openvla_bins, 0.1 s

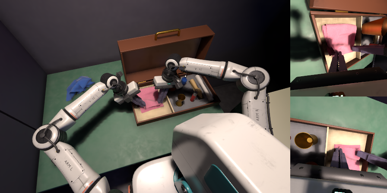R 85 23 832, -15 67 72, -95 9 -29, 3. L -14 43 818, 54 42 73, 81 -49 -32, 3. Base. Camera 1584, -1 -53 -85

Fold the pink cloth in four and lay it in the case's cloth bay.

128 130 129 127 130 125 10 129 129 129 124 130 129 12 128 128 128
